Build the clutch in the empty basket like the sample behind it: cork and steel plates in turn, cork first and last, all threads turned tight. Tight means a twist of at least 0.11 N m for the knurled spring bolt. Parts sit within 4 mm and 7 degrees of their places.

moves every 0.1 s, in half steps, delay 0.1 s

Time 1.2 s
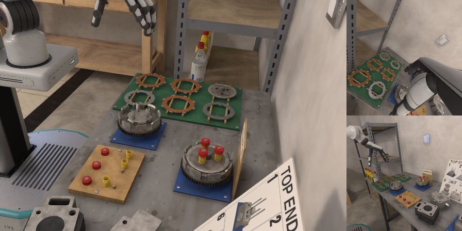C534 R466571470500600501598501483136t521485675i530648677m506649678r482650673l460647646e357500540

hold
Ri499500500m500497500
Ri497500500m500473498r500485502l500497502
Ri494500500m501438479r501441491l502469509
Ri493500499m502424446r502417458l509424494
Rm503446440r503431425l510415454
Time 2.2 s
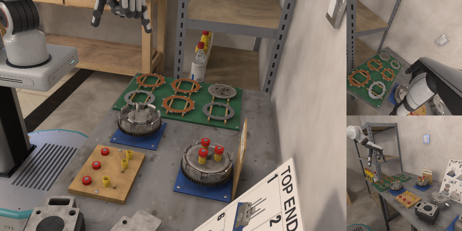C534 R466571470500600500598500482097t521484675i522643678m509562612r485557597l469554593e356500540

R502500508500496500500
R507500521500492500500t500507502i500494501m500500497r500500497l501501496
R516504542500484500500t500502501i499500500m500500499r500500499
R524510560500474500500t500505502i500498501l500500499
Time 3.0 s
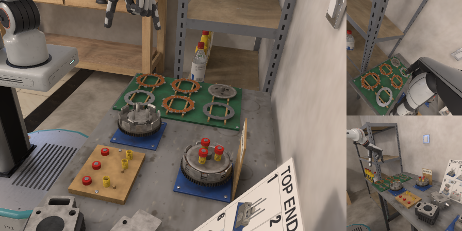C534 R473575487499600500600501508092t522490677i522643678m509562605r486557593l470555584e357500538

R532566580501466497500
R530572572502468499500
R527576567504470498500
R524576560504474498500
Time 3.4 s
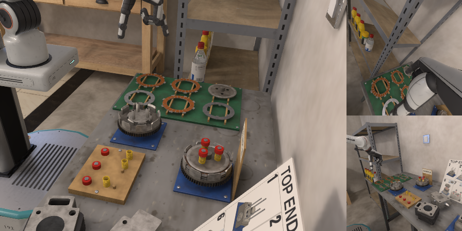C534 R480589504499600499594501533093t522489676i522644678m509562605r486557593l470555584e362500535

R517566548502480499500
R514548534501486497500
R508528519503492496500
R502516508502496499500
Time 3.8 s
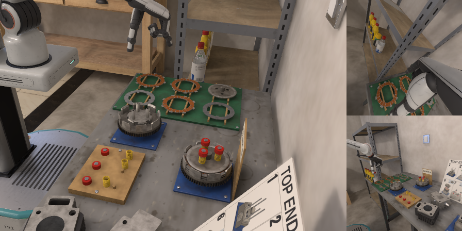C534 R484603515500600499588501548093t522489676i522644678m509562605r486557593l470555584e369500532

R499506503
hold
hold
hold
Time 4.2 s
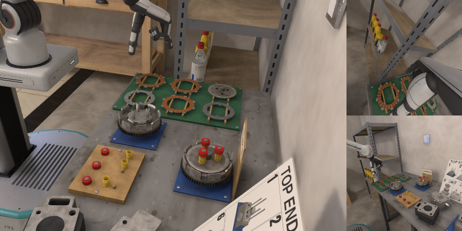C534 R485605516500600500587500550093t522489676i522644678m509562605r486557593l470555584e371500531

hold
hold
hold
R498498501
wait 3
R499502498
R499514498e500516500
R497530499e498534501
R498544501e500544500
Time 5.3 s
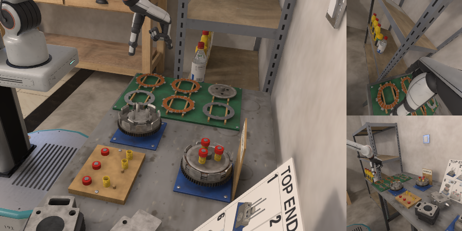C534 R485606516500600500587500550093t522489676i522644678m509562605r486557593l470555584e371501531

R500552500e504544498
R500552500e504544498
R498546501e500542500
R497536499e496540502
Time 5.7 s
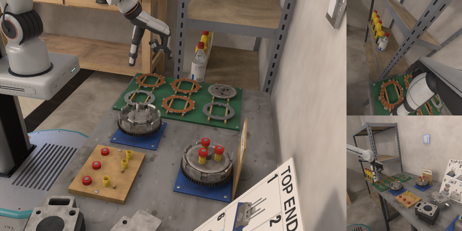C534 R485617516500600500587500550093t522489676i522644678m509562605r486557593l470555584e372511531

R497538499e498540501
R499538498e498540501
R498538501e498540501
R498528501e495540503
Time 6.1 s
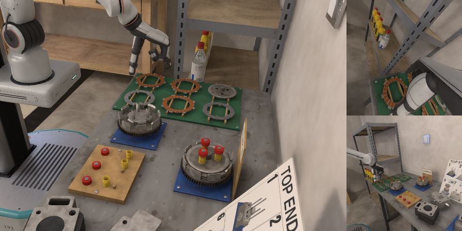C534 R484626516500600500587500550093t522489676i522644678m509562605r486557593l470555584e371520531

R498512501e495528503
hold
R499498498
hold
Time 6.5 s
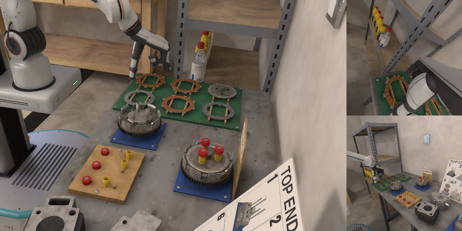C534 R484630516500600500587500550093t522489676i522644678m509562605r486557593l470555584e370526532

hold
R498512501
R497524499
R497530499501500497500
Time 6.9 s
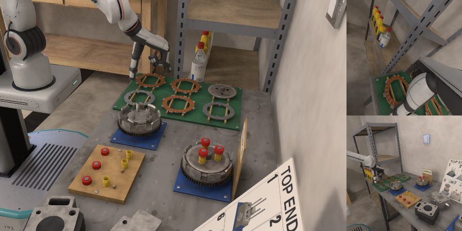C534 R484631516500600500587500550093t522489676i522644678m509562605r486557593l470555584e371526531

R497528499
R497524499
R500518500
hold
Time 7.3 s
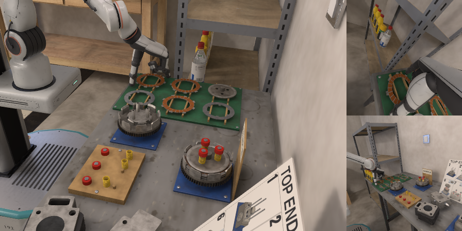C534 R484637516501600501587499550093t522489676i522644678m509562605r486557593l470555584e373526530

hold
R497504499t500504501i500495501
Rt500507500i500493500
hold
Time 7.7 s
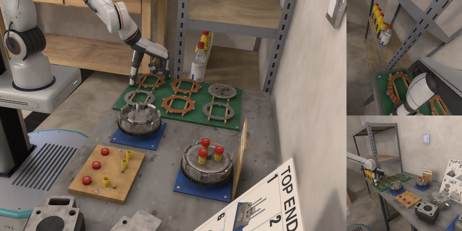C534 R484637516501600500587499549092t522489676i522642678m509562605r486557593l470555584e373526530

Ri500495500
Rt500509501i500493501
Rt500510501i500492501
Rt500510501
Rt500510501i500494500
Rt500507502i500496501
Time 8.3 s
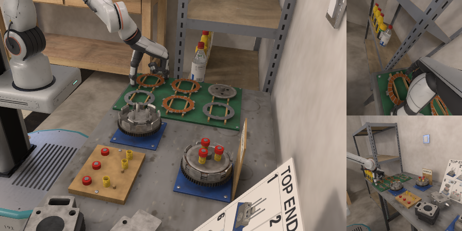C534 R484637516501600500587499549083t521494676i521635678m509562605r486557593l470555584e373526530

Rt500512502i500491502m500500497r500501497l501501498
Rt500517502i500486502m500500495r500500496l501501496
Rr500500496
Rm500500495r500500496l501501496
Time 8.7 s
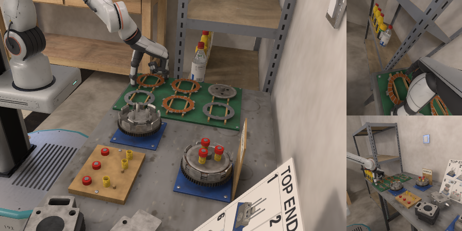C534 R484637516501600500587499549082t521495676i521634678m509562602r486557591l470556582e373526530

Ri501487501m500500496r499500496l501501497
Rm500500496r499501496l500501497
Rm501500496r500501496l500500497
Rm501500496r500501496l500501497
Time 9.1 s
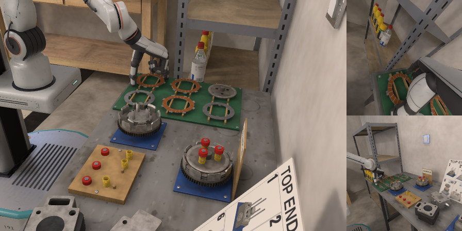C534 R484637516501600500587499549081t521495676i521634678m509562597r486557586l470557578e373526530

Rm500500496r500501496l500501497
Rm500501496l500501497
R498506501r499502498l500501498
R498504501
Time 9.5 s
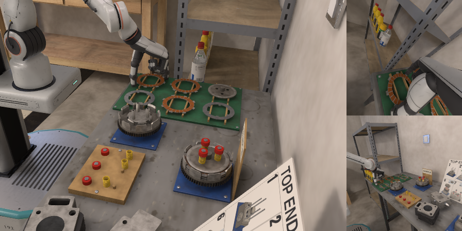C534 R484637516501600500587499549081t521495676i521634678m509562591r486558581l469559574e373526530

Rm500501499r499502499
R498502501
R498500501
R498496501
R498490501
R499482498
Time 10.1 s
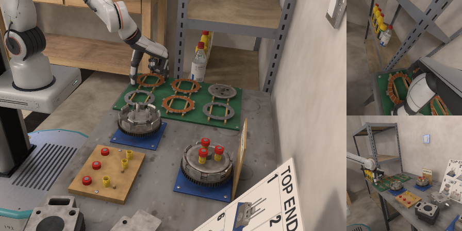C534 R484637516501600500587499550081t521496676i521634678m509564589r485560580l469559573e373526530

R500470491
R497460479500498500500
R496452450
R495452423
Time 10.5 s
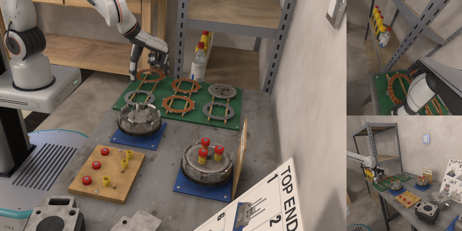C534 R484630513501600500586499550081t521496676i521634678m509564589r485560580l469559573e371526531

R496458404
R495464398501498502500
R494468396
R493468395498498501500
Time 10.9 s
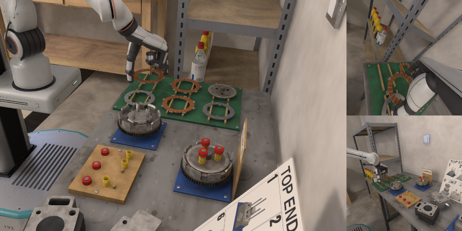C534 R484621493501600501586498551081t521496676i521634678m509564589r485560580l469559573e375526527

R493470395
R494470396500498500500
R494468396
R494468396498498501500
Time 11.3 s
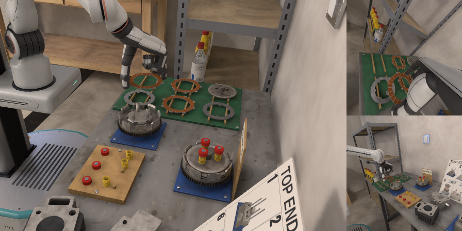C534 R483614470502600501585498552081t521496676i521634678m509564589r485560580l469559573e381529517

R494470396
R495478398498498501500
R495500407
R494526421
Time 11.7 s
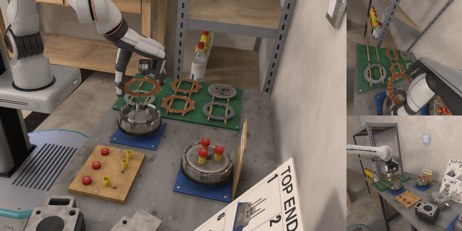C534 R482609448501600501584498554081t521496676i521634678m509564589r485560580l469559573e388535504

R495546448
R496554472
R500544491
R499526498
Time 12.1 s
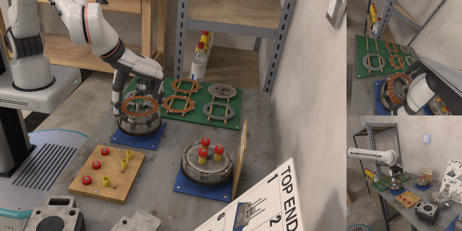C534 R481619437501600501584499554081t521496676i521634678m509564589r485560580l469559573e392541495

R499512503
R499506503
hold
hold
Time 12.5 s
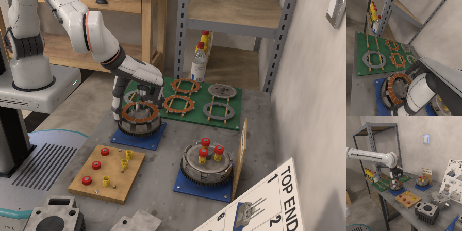C534 R482622437501600501584499554081t521496676i521634678m509564589r485560580l469559573e393542494

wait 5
R497498504
Rt501515502i500486502r500501499
hold
hold
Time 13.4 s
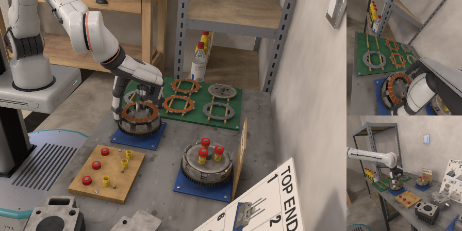C534 R482622437501600500584499554081t521497676i521635678m509564589r485561580l469559573e393542495

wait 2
R497502504
R497508504
R496512502
R498514501
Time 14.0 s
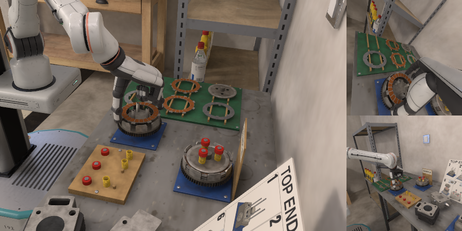C534 R481623438501600500584499554081t522497677i521635678m509564589r486561579l469559573e393541495

R498514501
R499514503
R498512501
R498508501
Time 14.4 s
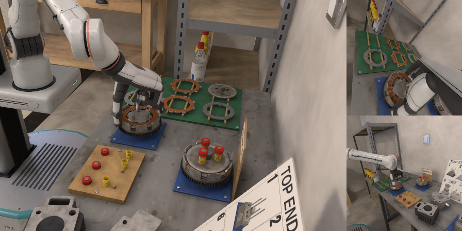C534 R481627438501600500584499554081t522497677i521635678m509564589r486561579l469559573e393542494

hold
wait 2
Rt500507501i500493501
Rt500499500i500499500
Ri500501500
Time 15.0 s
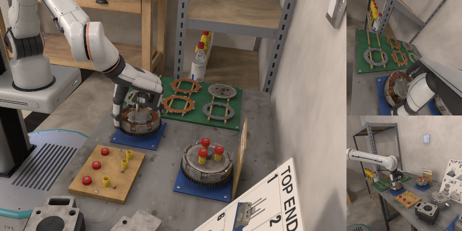C534 R481628437501600501584499554081t521497677i521635678m509564589r486561579l469559573e393542494

Rt500499500i500502500
Rt500499500i500502500
Rt500498500i500502500
Rt500494500i500506500m500499506r500498505l501498503
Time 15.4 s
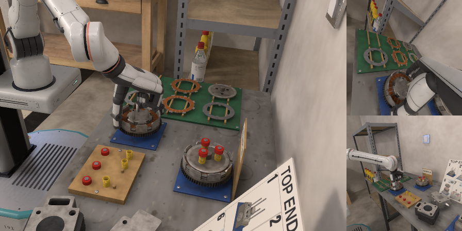C534 R481628437501600501584499554085t521494676i521637678m509564589r486561579l469559573e393542494

Rt500495500m500498510l500498504
Rm500498511r501496506l501497508
Ri501500500m499500508r500498507l500499505
Rm499500506r500499506l501500504
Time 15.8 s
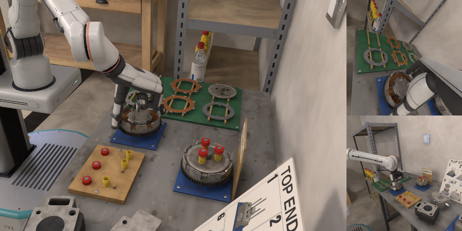C534 R481628437501600501584499554092t521489676i521643678m509562599r486558585l469557577e393542494

Rr500501505l501500502
Ri500503499m500500502r500500503l501500502
Rm500500502r500500503l500500502
Rl500500502
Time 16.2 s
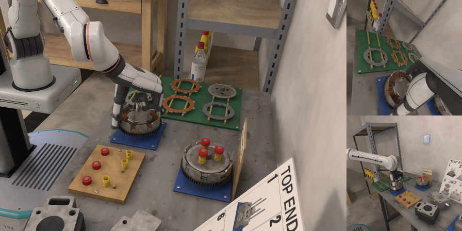C534 R481628437501600500584499554091t521489676i522640679m508561604r486557591l469556582e393542494

R499490503t500506500i500498499l501499502
R499474503i500498499m500501500
R498446505i500499499
R497420511t500501501i500505499
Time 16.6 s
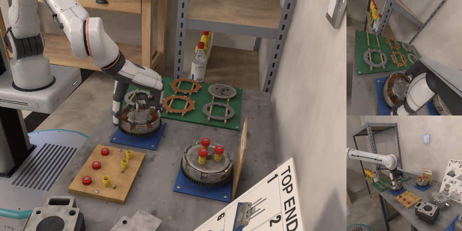C534 R481624438501600501584499554082t521494677i522633680m508562605r486557594l470555585e393542494

R496412530t500507501i500500499m500500497r500500497l500501497
R494426556501502502500t500512502i500494500m500500495r500500496l501500496
R492456582501504502500t500499499i500503498m500500501r500500501l500500501
R491488601500506500500t500498500i500504499m500500502r500500502l500500502
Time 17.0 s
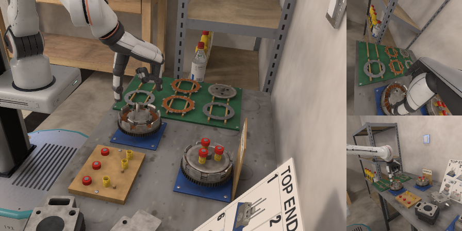C534 R480608446501600500585499553072t521503678i522630680m508562602r486557591l470556582e389537501

R489510609t500493498i500507498m500500504r500500503l500500503
R489520610500504500500t500496499m500500501
R490534603501504502500
R490554590501504502500t500499500
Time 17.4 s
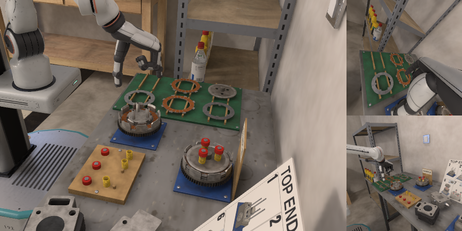C534 R478611469501600499587500549083t521495676i522637678m508562605r486557594l470556585e379529517

R492568568502504499500
R495570541
R497558520
R498540508
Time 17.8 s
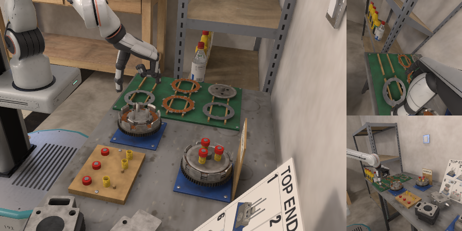C534 R476626482500600500588500547084t521495677i522638678m508562605r486557594l470556585e375527524

R496522502
R498512501500500500500
R500504500
hold
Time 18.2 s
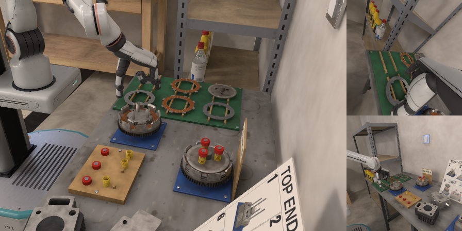C534 R476630482500600500588500547084t521495677i522638678m508562605r486557594l470556585e376527523

hold
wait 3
R497510499
R497520499
R499526498500502500500
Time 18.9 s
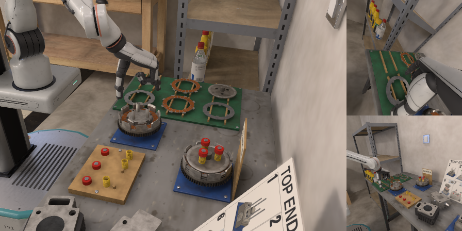C534 R476631482501600500588500548084t521495677i522638678m508562605r486557594l470556585e376527522

R500522500
R498520501
R498516501
hold
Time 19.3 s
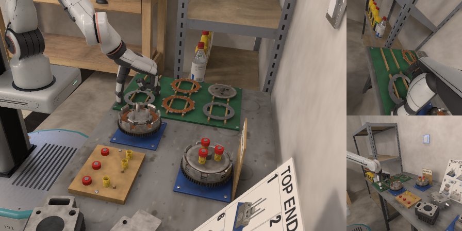C534 R476637482500600500588500547084t521495677i522638678m508562605r486557594l470556585e378528521

R498502501
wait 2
Rt500506500i499494500
hold
Ri500494500
Rt500507500i500493500
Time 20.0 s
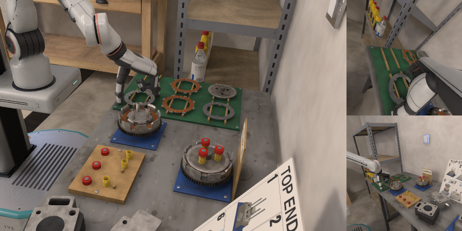C534 R476637482500600500588500547080t521497676i521635678m508562605r486557594l470556585e378528521

Rt500507500i500493500
Rt500507501i500493501
Rt500508501i500492501
hold
Ri501495500
Rt501502500i501498500
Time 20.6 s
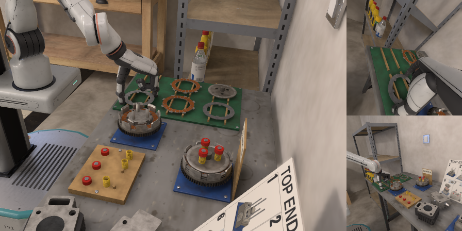C534 R476637482500600500588500547070t521503677i521626678m508562605r486557594l470556585e378528521

Rt501507501i501494501m500500498r500501497l500500498
Rt501511501i501490501m500500495r500500496l501500496
Rt501513501i501489501r500500496
Rm501500495r500500496l501501496
Ri501489500m501500496r500500496l501501496
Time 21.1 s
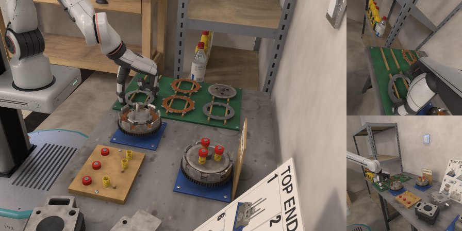C534 R477637482500600500588500547068t521504677i521626678m509562601r486557590l470556581e378528521

Rm500500496r500500496
Rm500500496r499501496l500501497
Rm500500496r499501496l500501497
R498504501m500500496r499501496l500501497
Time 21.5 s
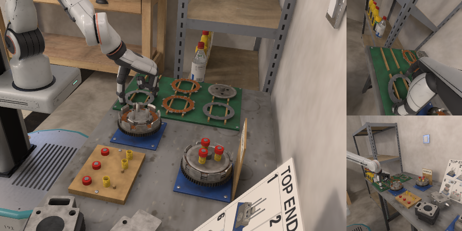C534 R477637482500600500588500547068t521504677i521625678m509562595r486557585l470557577e378528521

R498502501m500500496r500501496l500501497
hold
Rt500513500m500501497r500502498l500501498
R498500501
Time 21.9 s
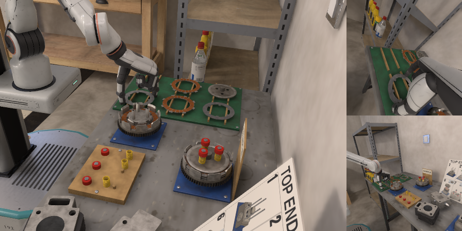C534 R477637482500600500588500547068t521504677i521625678m509562591r486558581l469559573e378528521

R498496501
R498492501t501512500m500501500r499502499
R500486500
R500474500
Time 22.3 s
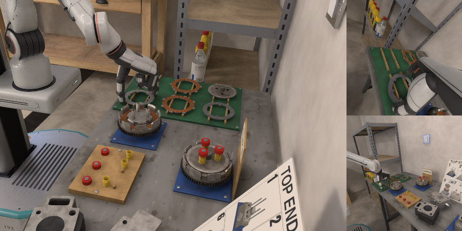C534 R476636482500600500588500547068t521505677i521626678m509564589r486560580l469559572e378528521

R499458498500502500500
R499442489500510500500
R501428477500522500500
R502432467500532500500
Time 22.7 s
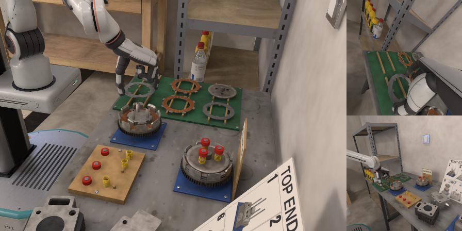C534 R477626480500600500591500542068t522505677i522626678m509564589r485561579l469559572e375527523

R502448462500536500500
R502466462500538500500
R502474462500538500500
R501480461500536500500
